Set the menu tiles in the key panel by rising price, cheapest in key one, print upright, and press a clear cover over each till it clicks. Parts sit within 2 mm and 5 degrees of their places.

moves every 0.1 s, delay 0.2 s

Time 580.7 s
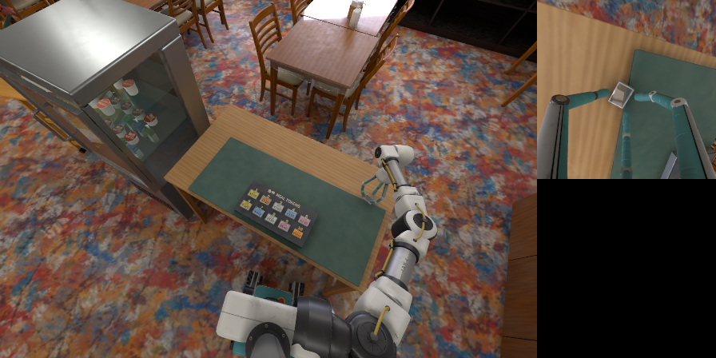C562 R632774369486597478425475438049t500457700i521512700m478513700e616680299

R497507497
hold
hold
R498499497500500500500
hold
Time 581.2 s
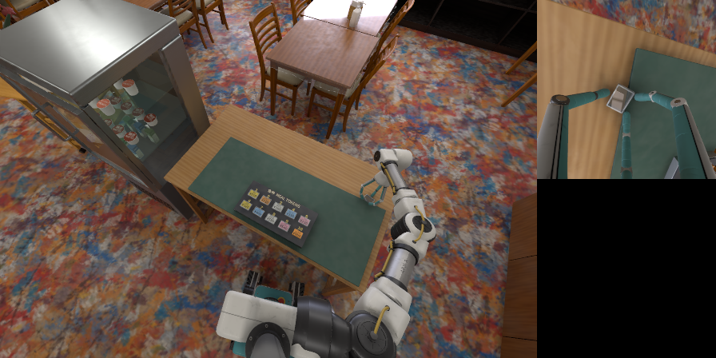C562 R632778368486597478426475438049t500457700i521512700m478513700e616683298

hold
hold
Rt500510499i494496500m507496500
hold
Rt500509500i494496500m507496500
Rt500508500i493496500m507495499
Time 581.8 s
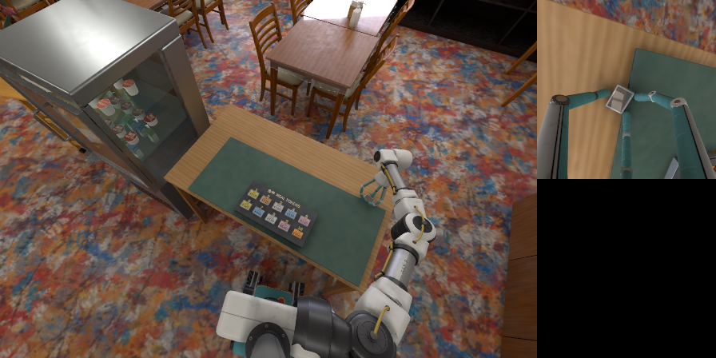C562 R632778368485597478426475438040t500463699i518510700m482511700e616683298

Rm507494499
Ri493494499m508492498
Ri491492497m509491496
Ri491490496m509489496
Ri491490496
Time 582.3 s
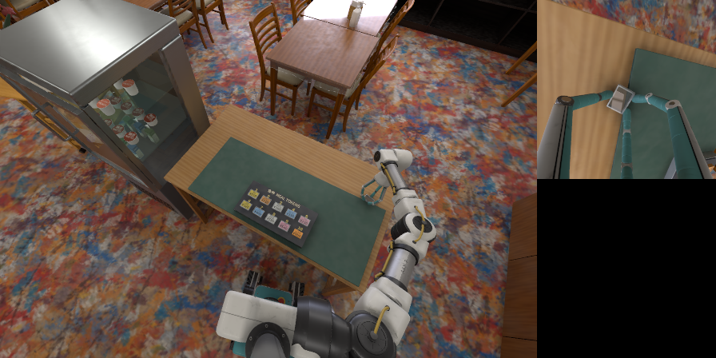C562 R632778368485597478426475438034t500464700i515510701m485510701e616683298

hold
hold
R500491500
R500482502
R499468501
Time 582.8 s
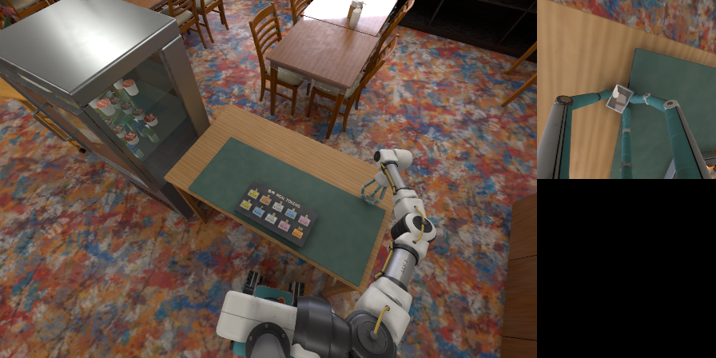C562 R632778368485597478426475438032t500462701i512507700m487507700e616682298

R496459498e514480494
R493461496
R491471494
R491483495
hold
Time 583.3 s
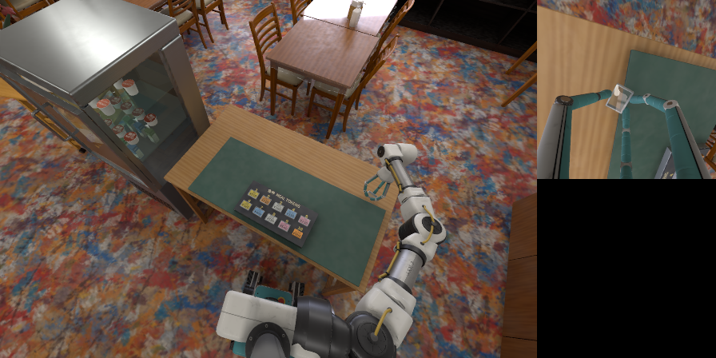C562 R631766369486597479425475438031t500462701i512506700m487507700e622676295

hold
hold
hold
R494495497
R488493495
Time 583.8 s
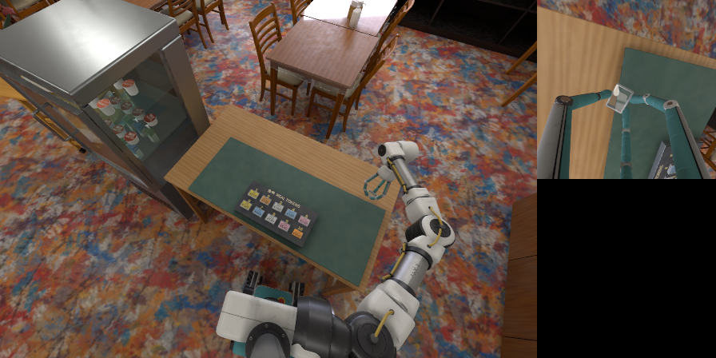C562 R630763368486597478426475438031t500462701i512506700m487507700e623675294

R476493488501499500500
R463495480502498500500
R449497472503496499500
R439498466504495499500
R433498464505493499500e521501469
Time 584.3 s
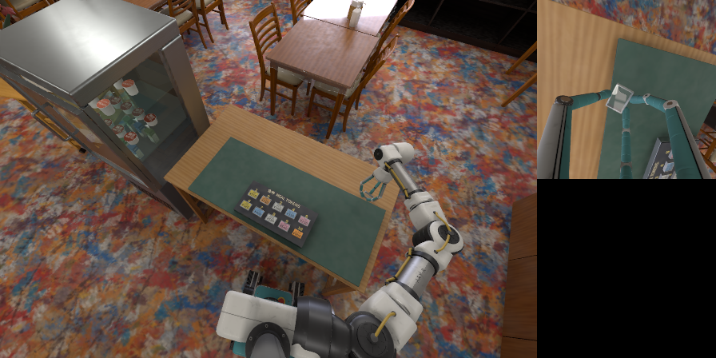C562 R620762363487597480427477436031t500462701i511506700m487507700e629675286

R431498462505493499500e517500474
R431498462505492499500
R431498462505492498500
R431499462505492498500
R431499463506492498500
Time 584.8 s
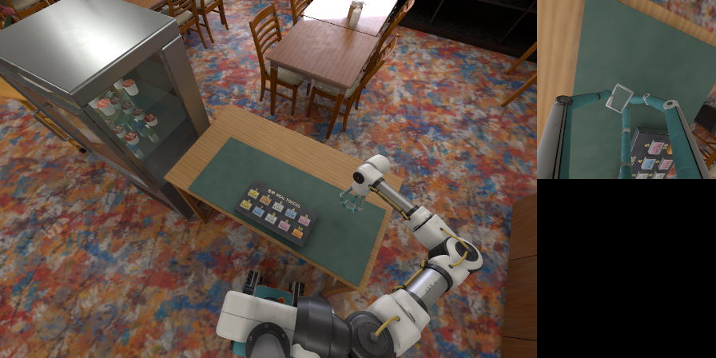C562 R596761351491599485432483428031t500462701i511506700m487507700e635675277

R431499463506492498500
R431499463505492498500
R431499463505492498500
R431498464505492498500e486511517
R434499465505493498500e483512520
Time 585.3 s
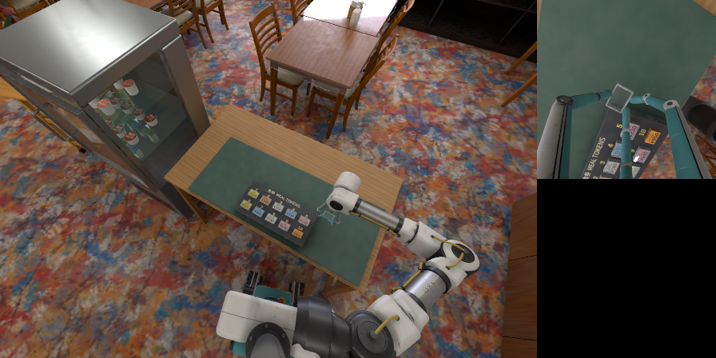C562 R569762337496600493440492420031t500462701i511506700m487507700e635679276

R438500466504493498500
R445501470503494498500
R452502474
R462504479
R470506484501499500500
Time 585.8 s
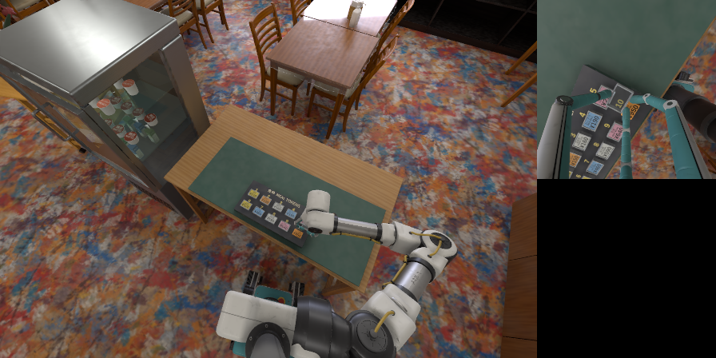C562 R545762324500600499448499414031t500462701i511506700m487507700e628684285

R481507490
R490507494
R496505497
R498503499
hold
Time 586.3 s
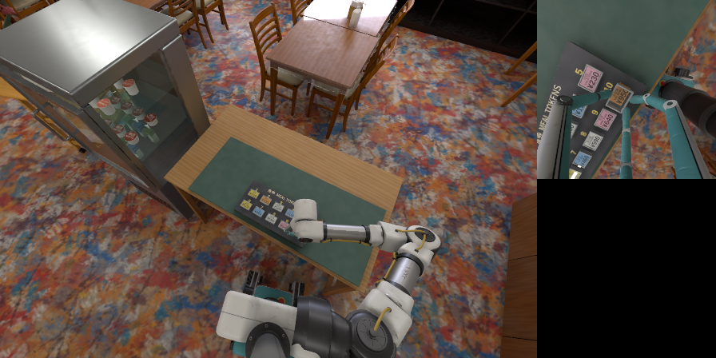C562 R536765319500600500449500414031t500462701i511506700m487507700e622689290

hold
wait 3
R500500500
hold
hold
R499500500
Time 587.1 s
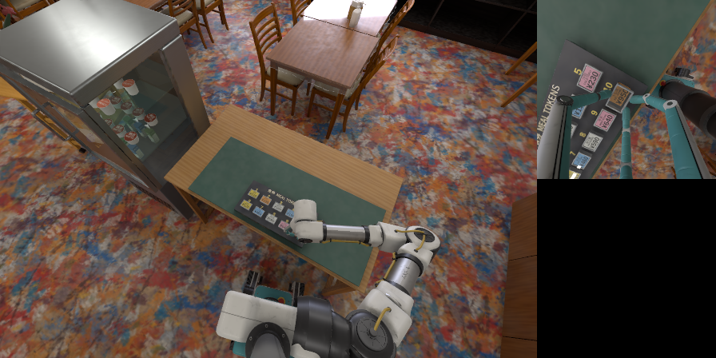C562 R536766319500600500449500414031t500462701i511506700m487507700e622690290

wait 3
R501500500498500504500
R504502501495500508500
R505503502495500510500
R504504502496500509500
R500503501498500506500
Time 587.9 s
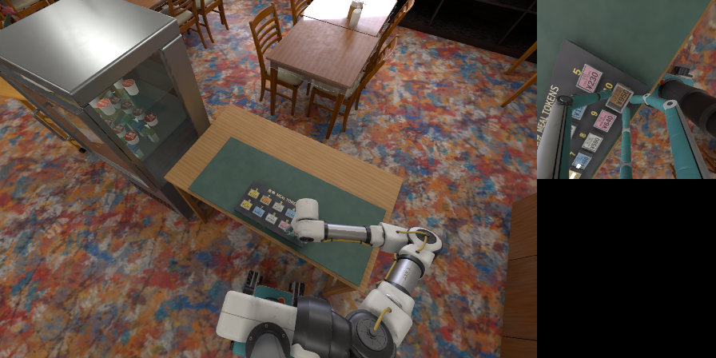C562 R537766320497600498449496414031t500462701i511506700m487507700e624690288

R497502499
R494502498501500498500
R494504497503500493500
R495506497505500490500
R496507498505500490500
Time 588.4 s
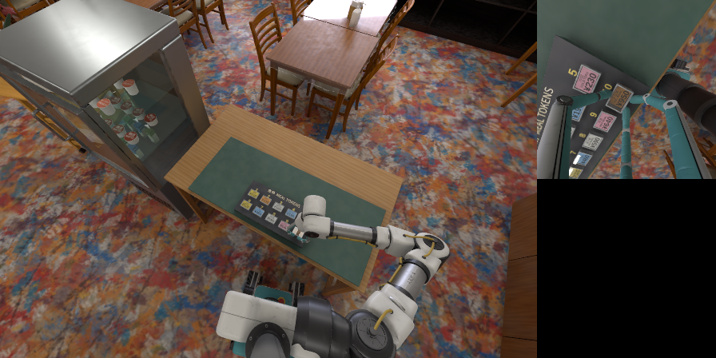C562 R536768320490599495450490414031t500462701i511506700m487507700e625690285

R497505498
R498502499502500496500
hold
R499500499
hold
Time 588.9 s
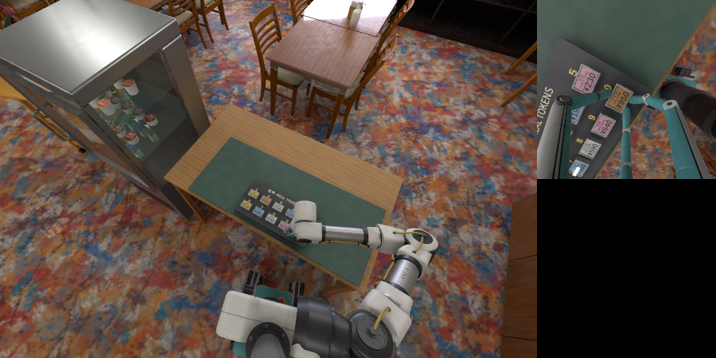C562 R536770320500600499449499414030t500461701i510506700m488506700e621692289

hold
Rt500492500i505503499m494503499
Rt500490500m495503499
Rt500489500i504503499m495503499
Rt500498499i507504500m494504500
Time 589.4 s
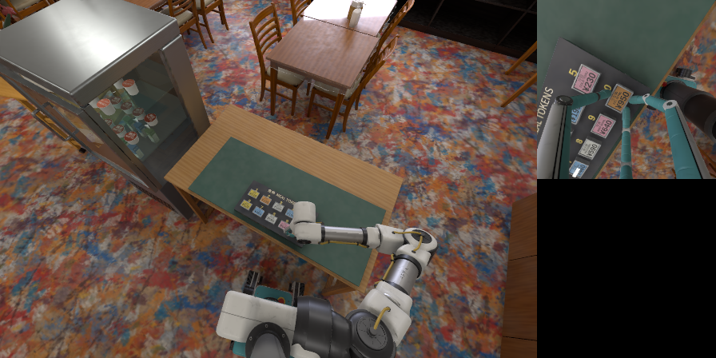C562 R536770320500600500449500414035t500458701i512507699m486507699e621692289

Rt500504499i507504501m496503501
Rt500506499i505503501
Rt500504500
hold
Rt500501500
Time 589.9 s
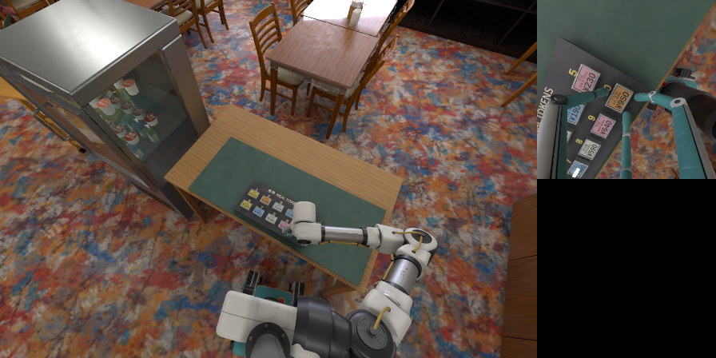C562 R536770320500600500449500414049t500455700i521512699m479512700e621692289

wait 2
R498491499501500499500
R499485499503500498500
R501484503506499497500
R504488507508499496500
R508495513508499496500
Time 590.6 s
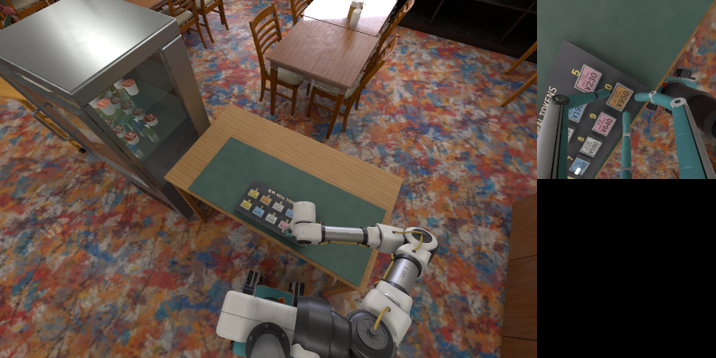C562 R536767320502600502449503414048t500457700i521512699m479512700e621691289

R509500516506500496500
R507507513504500498500
R503511507
R501515502
R500515500
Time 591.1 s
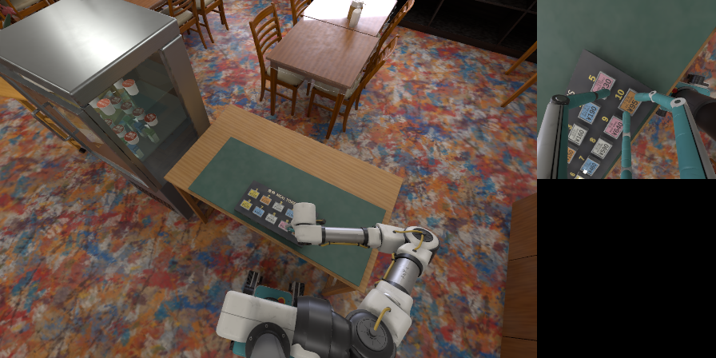C562 R540767325506599510450511414048t500457700i521512699m479512700e622690289

R500516500m498501501
Rm497501502
Rm498501502
Rm499500502
Rm500500502
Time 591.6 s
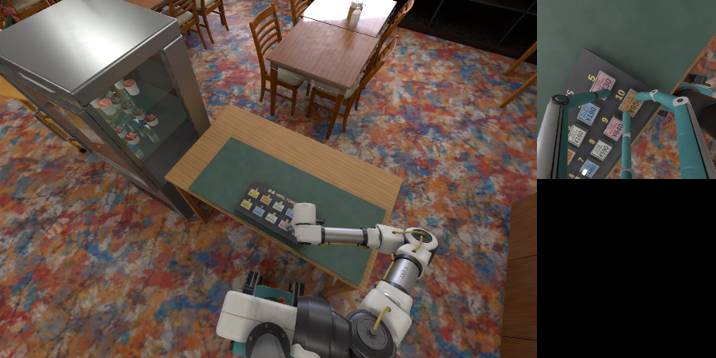C561 R540769327505599510451511414048t500457700i523511697m480511697e622691291

Rm501500502
R501508500t500502500i515511503m481511502
R502500500t500496500i522516503m473517502
R501490500t500490500i532521502m463522501
R500479497t500487500i539523501m461522500
R498466498i520511500m486507500
R498454498i498498500m502498501
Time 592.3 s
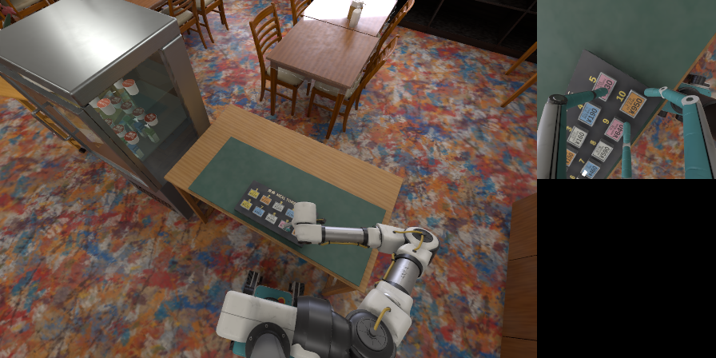C562 R540766326506599510450511414105t500448700i553532699m447532699e622690289

R498451499i490493501m510494502
R499453499i491495501m508496501
R499462499i496497500m504498500
R499472499
R498483499
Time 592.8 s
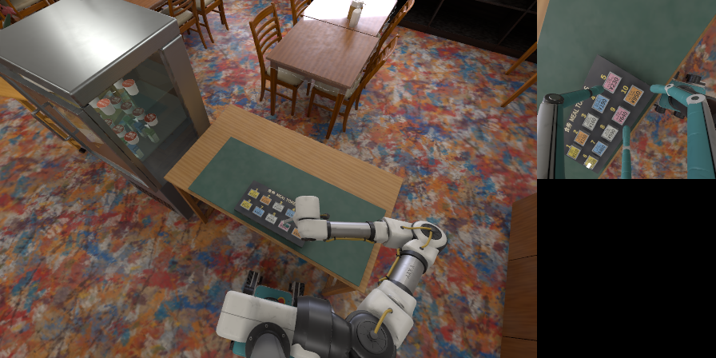C562 R540751326505599511450512414100t500445700i549529700m450529700e623683292

R498491499
hold
hold
hold
hold
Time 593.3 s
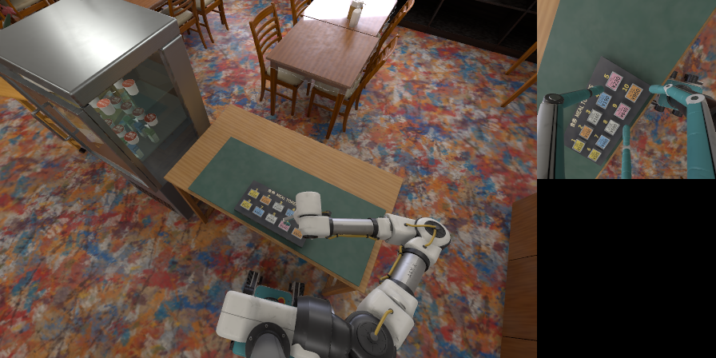C562 R540745326506599511450512414099t500445700i548528699m451528700e623679293

hold
hold
hold
hold
hold
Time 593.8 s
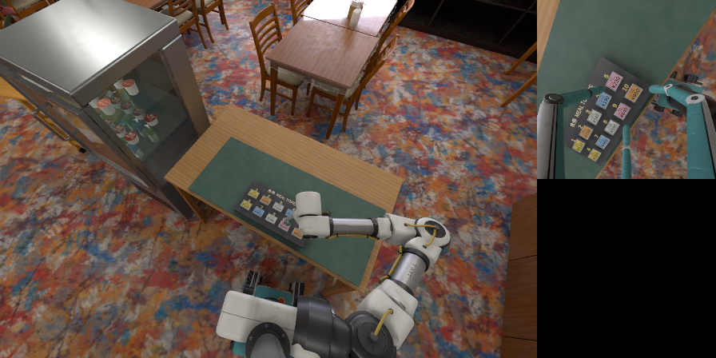C562 R540745326506599510450512414099t500445700i548528699m451528700e623679293

hold
hold
hold
hold
hold
